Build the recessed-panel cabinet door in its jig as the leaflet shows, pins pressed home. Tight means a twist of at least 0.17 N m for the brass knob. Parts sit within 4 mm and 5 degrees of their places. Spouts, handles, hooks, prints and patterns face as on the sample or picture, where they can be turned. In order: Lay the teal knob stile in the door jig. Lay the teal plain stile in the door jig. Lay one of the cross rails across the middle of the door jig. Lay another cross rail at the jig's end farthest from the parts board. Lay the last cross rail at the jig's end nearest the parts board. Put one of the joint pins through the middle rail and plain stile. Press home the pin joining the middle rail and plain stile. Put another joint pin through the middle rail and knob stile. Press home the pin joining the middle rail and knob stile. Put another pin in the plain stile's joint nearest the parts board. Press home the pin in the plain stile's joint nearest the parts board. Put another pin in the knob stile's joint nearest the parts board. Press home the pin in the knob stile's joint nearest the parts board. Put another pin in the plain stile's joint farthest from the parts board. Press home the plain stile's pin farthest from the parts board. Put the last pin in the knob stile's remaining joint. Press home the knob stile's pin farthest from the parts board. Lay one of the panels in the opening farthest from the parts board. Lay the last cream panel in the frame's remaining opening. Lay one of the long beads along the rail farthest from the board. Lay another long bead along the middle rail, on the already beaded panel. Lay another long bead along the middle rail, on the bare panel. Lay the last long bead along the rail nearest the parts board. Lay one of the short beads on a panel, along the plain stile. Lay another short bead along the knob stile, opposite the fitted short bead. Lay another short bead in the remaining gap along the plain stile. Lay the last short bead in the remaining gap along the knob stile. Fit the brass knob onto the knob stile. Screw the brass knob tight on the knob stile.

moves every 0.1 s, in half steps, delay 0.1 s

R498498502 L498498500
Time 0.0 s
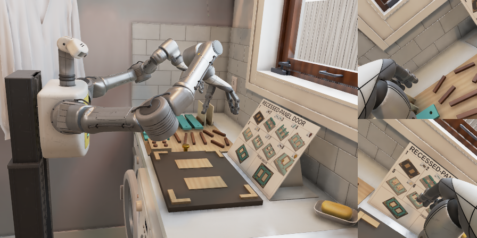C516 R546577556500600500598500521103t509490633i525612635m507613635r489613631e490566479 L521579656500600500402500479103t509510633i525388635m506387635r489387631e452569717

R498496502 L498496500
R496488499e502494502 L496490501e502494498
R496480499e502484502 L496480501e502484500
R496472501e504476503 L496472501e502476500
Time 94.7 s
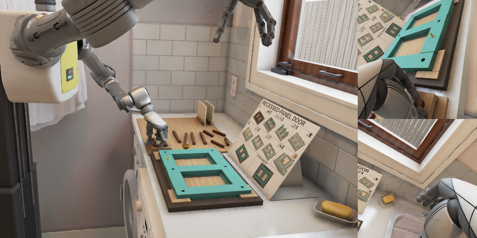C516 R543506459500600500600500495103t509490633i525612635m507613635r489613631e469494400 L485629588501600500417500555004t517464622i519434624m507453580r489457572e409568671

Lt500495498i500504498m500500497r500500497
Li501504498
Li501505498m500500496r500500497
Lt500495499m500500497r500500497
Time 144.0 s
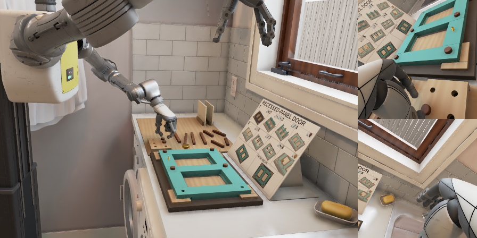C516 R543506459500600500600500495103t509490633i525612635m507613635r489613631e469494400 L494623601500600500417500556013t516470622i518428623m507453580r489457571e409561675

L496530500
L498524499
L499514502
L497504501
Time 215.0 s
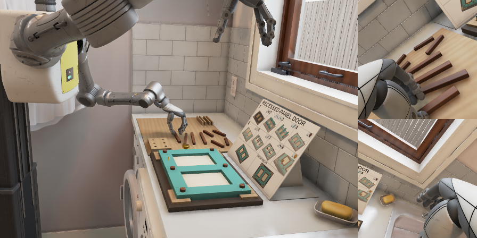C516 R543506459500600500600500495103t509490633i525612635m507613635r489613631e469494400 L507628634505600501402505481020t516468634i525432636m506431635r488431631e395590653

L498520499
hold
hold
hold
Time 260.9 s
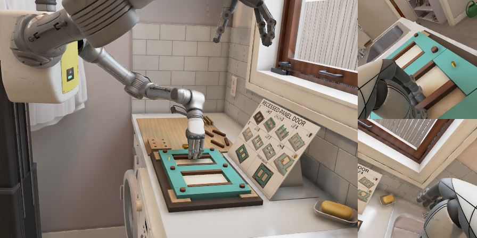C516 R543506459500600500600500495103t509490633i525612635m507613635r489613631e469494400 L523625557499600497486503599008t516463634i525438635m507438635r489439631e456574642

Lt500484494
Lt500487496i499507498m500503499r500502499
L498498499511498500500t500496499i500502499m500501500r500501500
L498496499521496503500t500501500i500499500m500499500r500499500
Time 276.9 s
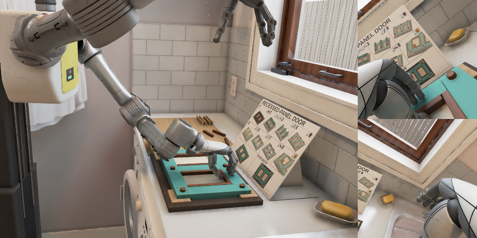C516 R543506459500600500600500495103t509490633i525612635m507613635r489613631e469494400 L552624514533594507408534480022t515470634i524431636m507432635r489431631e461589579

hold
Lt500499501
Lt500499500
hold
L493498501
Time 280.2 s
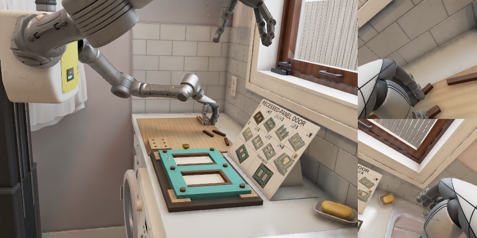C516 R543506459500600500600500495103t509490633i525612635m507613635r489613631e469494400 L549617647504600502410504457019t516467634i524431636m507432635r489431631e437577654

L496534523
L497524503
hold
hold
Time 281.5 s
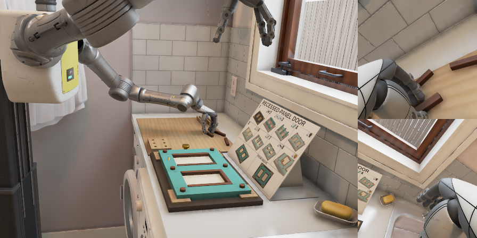C516 R543506459500600500600500495103t509490633i525612635m507613635r489613631e469494400 L549631651504600502410505457019t516467634i524431636m507432635r489431631e435580652

hold
hold
Lt500501500
Lt500499500i500503499m500501500r500502500
Lt501496500i500506499m500504500r500505500
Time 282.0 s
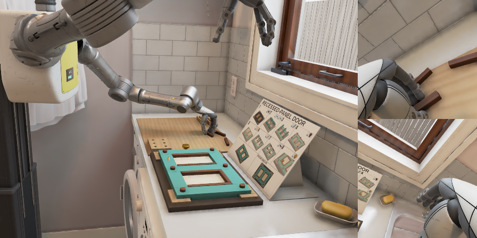C516 R543506459500600500600500495103t509490633i525612635m507613635r489613631e469494400 L548631651505600503410505457019t516467634i524432636m507432635r489431631e435581652

Li500505500
Lt501495500i500504500m500504500r500505500
Lt501495500i500504500m500505500r500505500
Lt501497500i500505500r500505500
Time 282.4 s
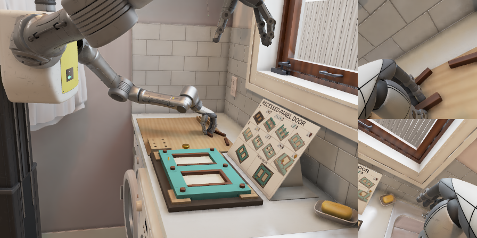C516 R543506459500600500600500495103t509490633i525612635m507613635r489613631e469494400 L548631651505600503410505457012t516465635i525437635m507436635r489436631e435581652

Lt500499499i501500500m500505500r500501500
Lt501492498i500503499m499500500r500502499
Lt502484495i499506497m499501498r500502499
Lt502479493i498509496m499503497
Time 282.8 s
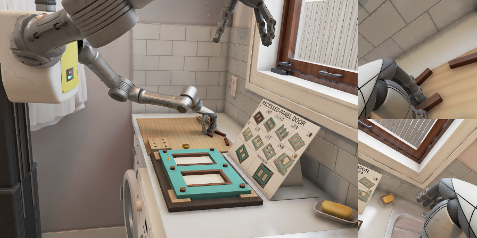C516 R543506459500600500600500495103t509490633i525612635m507613635r489613631e469494400 L548631651505600503410505457010t516465635i525438635m507438636r489438631e435581652

Lt502480494
Lt502482494
Lt502482494
Lt501482494i498510496r500503499
Lt501482494
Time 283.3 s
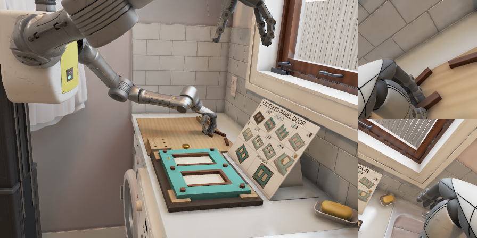C516 R543506459500600500600500495103t509490633i525612635m507613635r489613631e469494400 L548632651505600503410505457008t516463634i525438635m506438635r488439631e435581652

L498498499t501482494
L498482499t501482494
L498460495t501482494
L493438473t501482494e508484510
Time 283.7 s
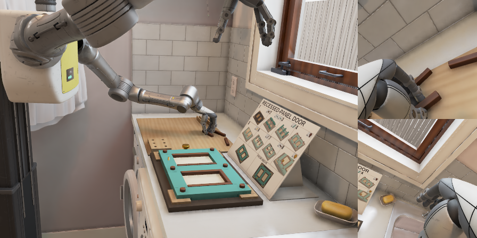C516 R543506459500600500600500495103t509490633i525612635m507613635r489613631e469494400 L548630651505600503410505457008t516463634i524438635m506438635r488439631e435581652

L488430444t501483494e513486506
L485438421500508500500t501483494
L484456405499516502500t501483494
L483478396499522502500t501483494
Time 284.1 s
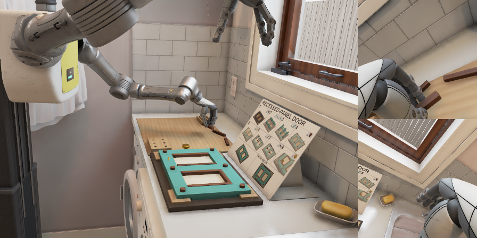C516 R543506459500600500600500495103t509490633i525612635m507613635r489613631e469494400 L547617641505600503409506459008t516463634i524438635m506438635r488439631e435578654

L484492394499526502500t500483495
L482498393500530500500t500483495
L480498394498530499500t500483495
L480498394497528501500t500483494e518508480
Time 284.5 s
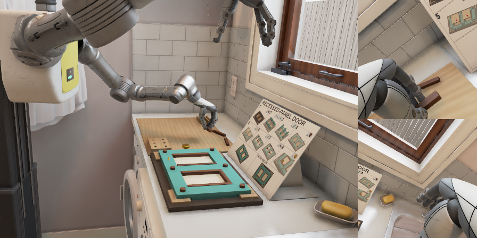C516 R543506459500600500600500495103t509490633i525612635m507613635r489613631e469494400 L543615618505600503403506477008t516463634i524438635m506438635r488439631e437581650

L481498395499528502500t500483494e523506478
L481500395500530500500t500483494e523508473
L481498395498530499500t500483494e525510469
L482498398498528499500t500483494e528508467
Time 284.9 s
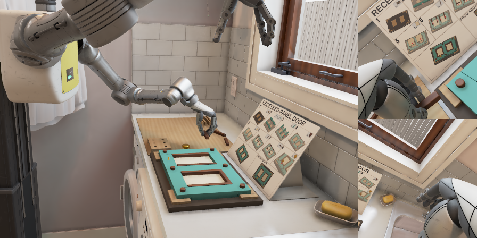C516 R543506459500600500600500495103t509490633i525612635m507613635r489613631e469494400 L539615594505600501400505498008t516463634i524438635m506438635r488439631e441584645

L481500397499528502500t499483494
L481498395499528502500t499483494
L481498395498528499500t499483494
L481498395498526499500t499483494m500504499
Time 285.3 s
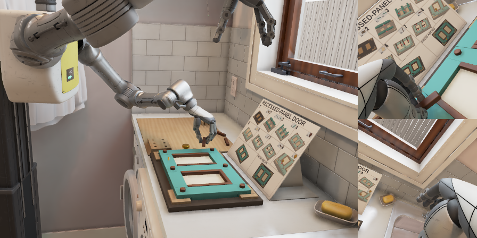C516 R543506459500600500600500495103t509490633i525612635m507613635r489613631e469494400 L536615571505600500402505520008t516463634i524438635m506438635r488439631e446586637

L481500397500522500500t499483494
L481498397500518500500t499483494
L481498397498514499500t499483494e533504440
L482498398498510499500t499483494
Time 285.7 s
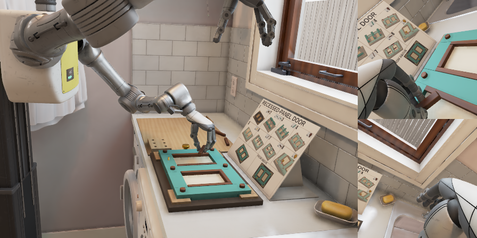C516 R543506459500600500600500495103t509490633i525612635m507613635r489613631e469494400 L532615548505600500407505536008t516463634i524438635m506438635r488439631e453588625

L482498398t499483494
L481498397t498483494
L480498399t498483494
L483502411t498483494
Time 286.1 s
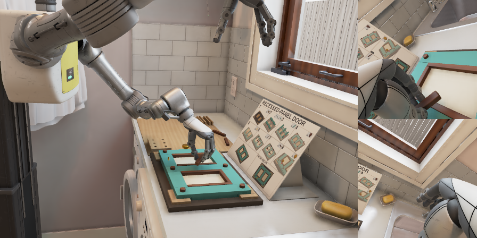C516 R543506459500600500600500495103t509490633i525612635m507613635r489613631e469494400 L529615525505600499409505540008t516463634i524438635m506438635r488439631e459590609

L484508427t498483494
L490516458t498483494
L495522487t498483494
L497516501t498483494
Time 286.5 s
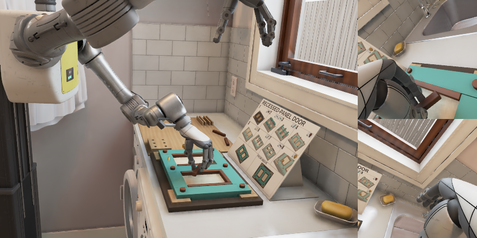C516 R543506459500600500600500495103t509490633i525612635m507613635r489613631e469494400 L526617508505600499409505540008t516463634i524438635m506438635r488439631e460591595

L497504503t498483494e505496504
Lt498483494e507494503
Lt497483494
L498498499500502500500t497483494
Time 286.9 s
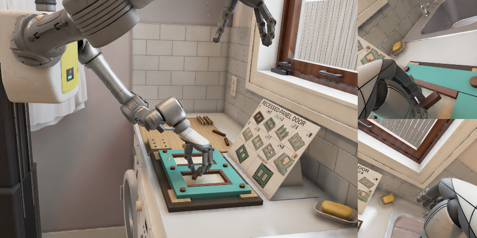C516 R543506459500600500600500495103t509490633i525612635m507613635r489613631e469494400 L526620508506600499409505540008t516463634i524438635m506438635r488439631e459591596

L498510499502506501500t497483494i499510497
L498520499505508502500t497483494
L497520501504496502500t497483494
L496516500502482501500t497483494
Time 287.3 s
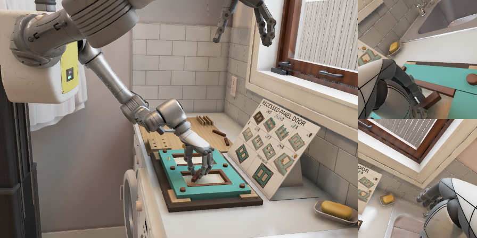C516 R543506459500600500600500495103t509490633i525612635m507613635r489613631e469494400 L526622508505600501410504544008t516463634i524438635m506438635r488439631e460591595

L491510500500472500500t497483494
L489502500500464500500t497483494
L489500500500462500500t497483494
L491500500501462498500t496483494
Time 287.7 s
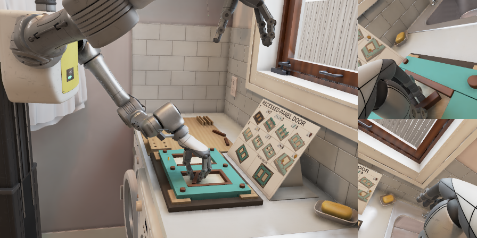C516 R543506459500600500600500495103t509490633i525612635m507613635r489613631e469494400 L525625507503600502403503525008t516463634i524438636m506438635r488439631e456594589

L491500500501462498500t496483494i499511496
L491500500500462500500t496483494e495500458
L491498500500468500500t496483494e509490471
L493498501503476499500t496483494e518486484
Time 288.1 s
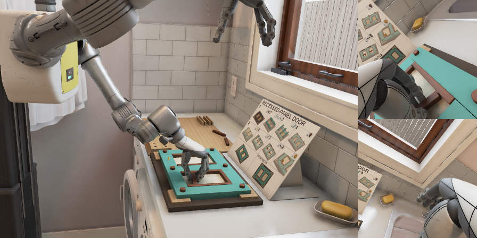C516 R543506459500600500600500495103t509490633i525612635m507613635r489613631e469494400 L523625507503600503400503496008t516463634i525438635m506438635r488439631e453596580

Lt496483494i498510496
L497498501500496500500t496483494
Lt496483494
Lt496483494
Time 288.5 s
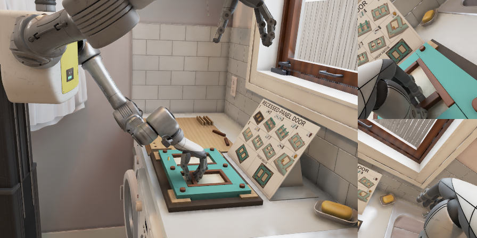C516 R543506459500600500600500495103t509490633i525612635m507613635r489613631e469494400 L523625507503600504401503485008t516463634i524438635m506438635r488439631e455594578

L497498503499502502500t497487496i499507498m500503499r500502499
L498498504498500510500t499496499i500503500m500501500r500501500e519486502
L502496505495496520500t500501500i500499500m500499500r500499500e531476503
L504494506493494525500
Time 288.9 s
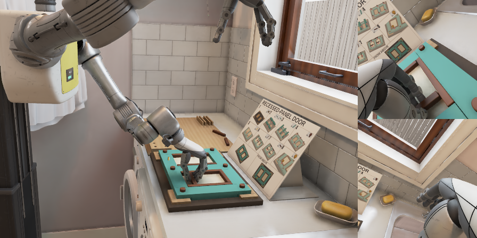C516 R543506459500600500600500495103t509490633i525612635m507613635r489613631e469494400 L522625507500600503401500485009t516463635i524438636m506438635r488439631e456593579

L502494505491494529500m500499500r500499500e521482487
L500494504492494532500t500500499i500499500m500499500r500498500e526478492
L498494504493496530500t500502500i500497500m500497500r500497500e531474499
L492494503495496522500t499504500i500495500m500495500r500494500e525478503
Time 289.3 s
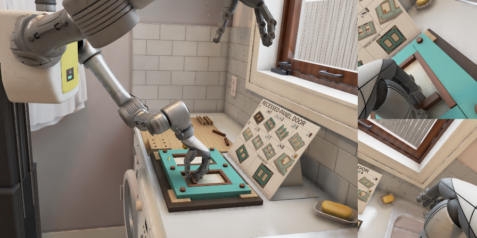C516 R543506459500600500600500495103t509490633i525612635m507613635r489613631e469494400 L522625508478598497404478481012t516465635i524436636m506437635r488437631e461589577

L486496502495496515500t500503500r500494500e515486505
L480498500497498507500t500501500e508494506
L477496498e505496509
L477496496e506496507
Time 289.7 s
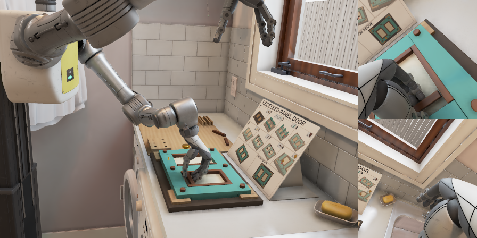C516 R543506459500600500600500495103t509490633i525612635m507613635r489613631e469494400 L520624507466594493408466480020t515468634i524432636m506432635r488431631e464586579

L479498497e506496507
L487500501e505496502
hold
hold
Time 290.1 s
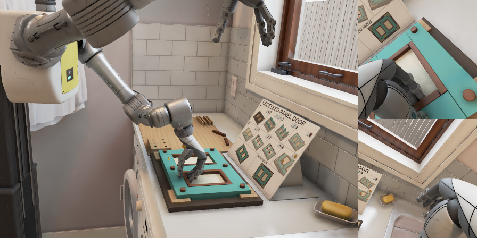C516 R543506459500600500600500495103t509490633i525612635m507613635r489613631e469494400 L516624506467594493408466480020t516468634i525431636m506431636r488431631e465586581

hold
L505496502e511490500
L511490505i501501500e524480506
L513470506e537464515
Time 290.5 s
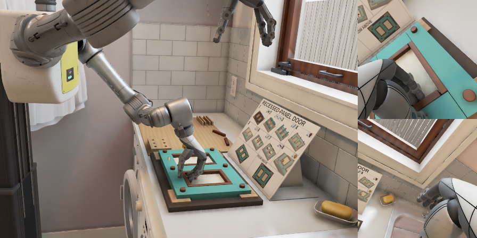C516 R543506459500600500600500495103t509490633i525612635m507613635r489613631e469494400 L517624507467594493408466480020t516468634i525431636m506431635r488431631e466586581

L510452511e548452526
L519458537e548448550
L525476566i499500500e543448574
L534488590e531454586
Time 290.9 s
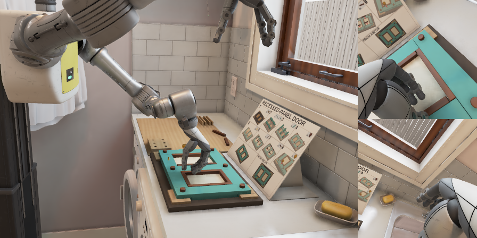C516 R543506459500600500600500495103t509490633i525612635m507613635r489613631e469494400 L520617510467594493408466480020t516468634i526432636m506432635r488431631e474577588

L540496601e513470583
L543498605e500482577
L541498604e494486572
L541498604501502498500e491484568
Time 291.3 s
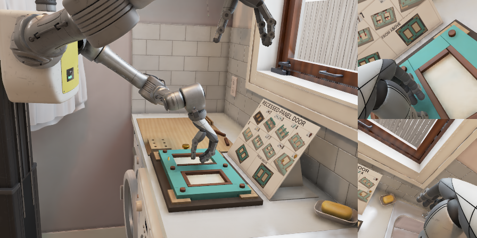C516 R543506459500600500600500495103t509490633i525612635m507613635r489613631e469494400 L529615531467594493408466480020t516468634i525432636m506432635r488431631e478570607

L541498604502502496500e489482568
L539498603501504492500e485488563
L539498603502506490500e476496557
L539498603501506487500e475494557
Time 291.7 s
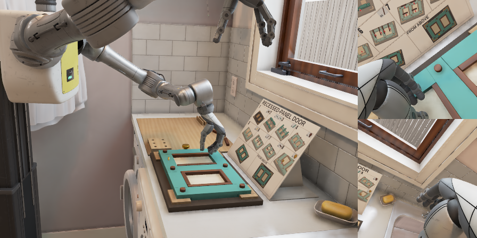C516 R543506459500600500600500495103t509490633i525612635m507613635r489613631e469494400 L538615553469595494407469482020t516468634i525432636m506432635r488431631e475567623

L539498603502508486500e476486559
L539500603503510484500e476484559
L539498603502508481500e473484556
L537498602501508483500
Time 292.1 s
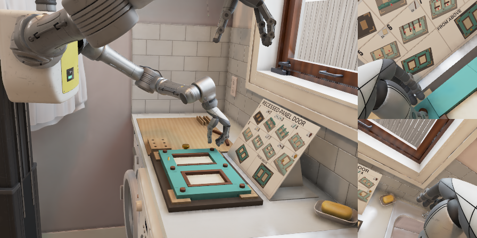C516 R543506459500600500600500495103t509490633i525612635m507613635r489613631e469494400 L548615576478598497403478488020t516468634i525432636m506432635r488431631e469564636

L537498602501510483500
L539498603501510483500
L539498603501508483500
L537498602501508483500
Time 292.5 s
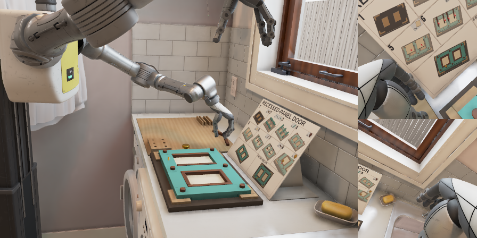C516 R543506459500600500600500495103t509490633i525612635m507613635r489613631e469494400 L558615598491600499401491495020t516468634i525432636m506432635r488431631e462561647

L536502600501508483500e482484529
L529516586500508485500
L521530564499506488500
L511536534
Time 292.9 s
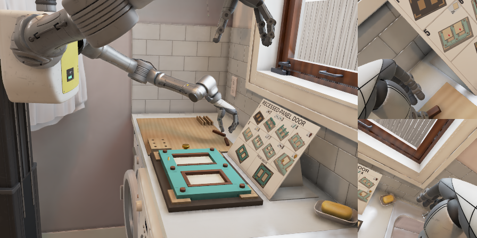C516 R543506459500600500600500495103t509490633i525612635m507613635r489613631e469494400 L567617619502600500400502501020t516468634i525432636m506432635r488430631e458558654

L502532510
L498518499
L497504497501500498500
L496498498
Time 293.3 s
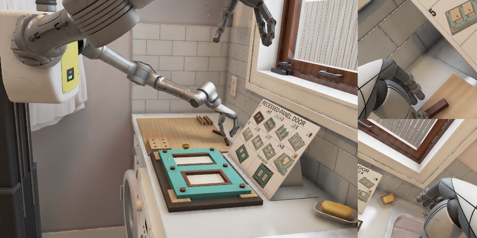C516 R543506459500600500600500495103t509490633i525612635m507613635r489613631e469494400 L569624624504600499400504502020t516468634i525432636m506432635r488430631e457561653

hold
L497500501
L496510500500498500500
L496520500
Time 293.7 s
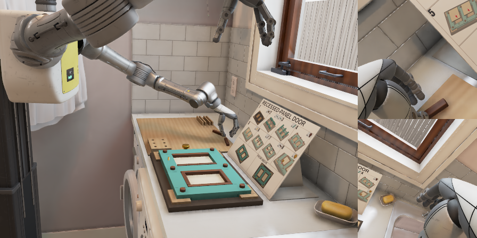C516 R543506459500600500600500495103t509490633i525612635m507613635r489613631e469494400 L568624624505600500400505502020t516468634i525432636m506432635r488430631e457561653

L496526498
L496528498
L496524500
L497516501
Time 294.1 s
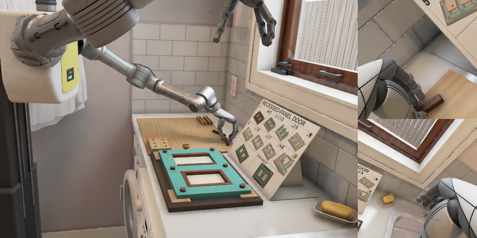C516 R543506459500600500600500495103t509490633i525612635m507613635r489613631e469494400 L568629624505600500400505502020t516468634i525432636m506432635r488430631e456564651

L497508501
hold
hold
L498502499
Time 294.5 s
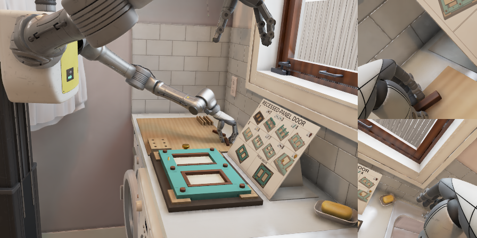C516 R543506459500600500600500495103t509490633i525612635m507613635r489613631e469494400 L568631624505600500400505502019t516467634i525432636m506432635r488430631e456565650

Lt500498500i500502500m500502500r500502500
Lt501495500i500506500m500505500r500505500
Lm500505500
Lt501494500i500506500m500505500r500505500
Lt501494500i500506500m500505500r500505500
